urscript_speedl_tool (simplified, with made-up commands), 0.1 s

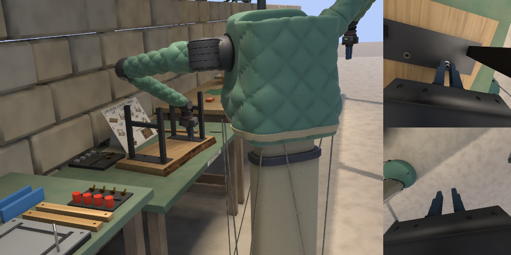R 890 270 2277, 0 100 0, 65 0 76, 22. L -47 699 2316, 10 98 16, 87 -1 -49, 12. Base. Camera 1491, -2 27 96, 100 6 0

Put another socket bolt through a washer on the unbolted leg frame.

right: speedl(in_tool([0.000, 0.000, 0.000, 0.00, 0.00, 0.00]), a=5)
right: rq_move(203)
left: speedl(in_tool([0.000, 0.000, 0.016, 0.00, 0.00, 0.00]), a=5)
left: rq_move(254)
set_base([0.000, 0.000, 0.00])
